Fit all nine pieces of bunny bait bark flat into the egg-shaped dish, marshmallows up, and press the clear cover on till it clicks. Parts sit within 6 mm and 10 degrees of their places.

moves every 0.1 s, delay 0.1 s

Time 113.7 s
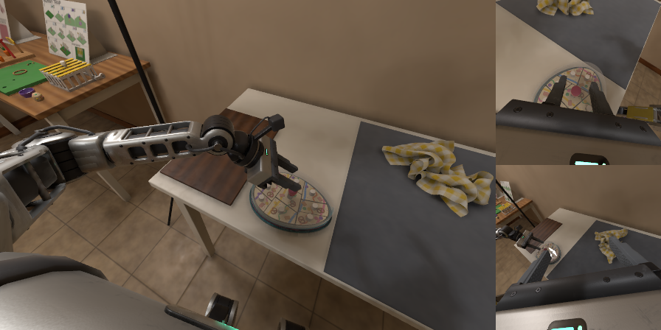C550 R616522270475544586596500528110e615560189 L528589318579561498496501400045e414559306 E517549

L475473511e479481495
L480484509
L489493505
hold
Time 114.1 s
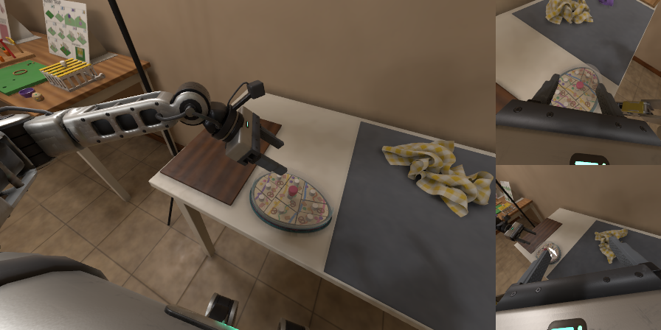C550 R616522270475544586596500528110e615560189 L518576322579561498496500400070e405551305 E517549

hold
hold
hold
hold
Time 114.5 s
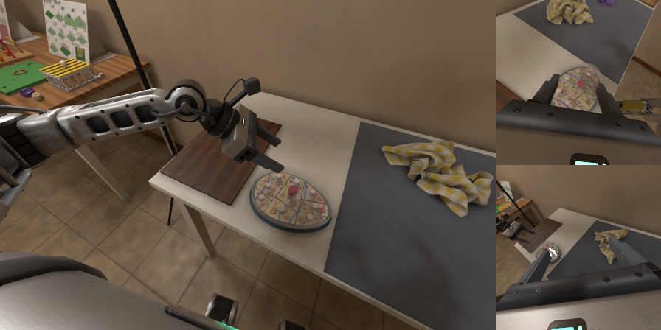C550 R616522270475544586596500528110e615560189 L517576322579561497496500400070e405550304 E517549

hold
hold
hold
hold
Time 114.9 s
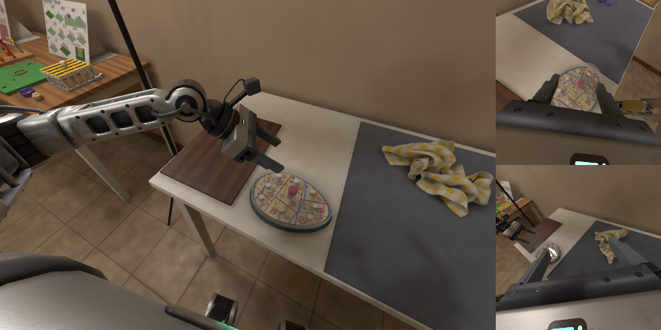C550 R616522270475544586596500528110e615560189 L517576322579561497496500400070e405550304 E517549

done
